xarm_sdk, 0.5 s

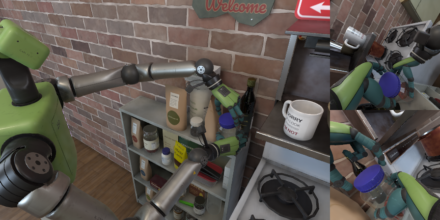R 741 -41 1032, 57 78 -26, 82 -54 18, 84, tips 14 -3 124, 21 95 125, 4 97 125, -13 94 122, -28 93 108. L 719 -43 1122, 27 5 -96, -29 96 -3, 80, tips 15 1 124, 24 -94 125, 6 -94 125, -10 -41 66, -21 -39 59. Camera 281 -667 1626, 23 81 -53, 95 -30 -5
right.set_servo_cartesian([740.9, -40.9, 1031.7, 144.6, -71.6, 90.5])
right.set_gripper_position(747)
right.move_thumb(14.2, -3.1, 124.3)
right.move_index(20.6, 95.5, 125.5)
right.move_middle(3.9, 97.1, 125.5)
right.move_ring(-12.9, 94.3, 121.6)
right.move_little(-28.1, 93.4, 107.7)
left.set_servo_cartesian([719.5, -43.5, 1121.6, -178.1, 16.1, -162.7])
left.set_gripper_position(707)
left.move_thumb(15.1, 0.7, 124.2)
left.move_index(23.6, -94.2, 125.1)
left.move_middle(6.1, -94.1, 125.1)
left.move_ring(-9.6, -40.8, 65.7)
left.move_little(-21.2, -38.6, 59.2)

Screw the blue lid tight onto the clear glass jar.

right.set_servo_cartesian([757.0, -36.6, 1028.4, 168.4, -67.2, 67.8])
right.set_gripper_position(613)
right.move_thumb(17.0, 38.1, 121.3)
right.move_index(21.1, 72.7, 126.4)
right.move_middle(3.8, 84.1, 125.1)
right.move_ring(-11.9, 87.3, 122.6)
right.move_little(-28.1, 93.4, 107.9)
left.set_servo_cartesian([684.1, -31.4, 1173.8, -169.3, 19.8, -160.9])
left.set_gripper_position(822)
left.move_thumb(15.1, 6.7, 124.2)
left.move_index(23.6, -100.2, 125.1)
left.move_middle(6.1, -101.1, 125.1)
left.move_ring(-9.7, -40.0, 65.8)
left.move_little(-20.4, -38.7, 58.6)
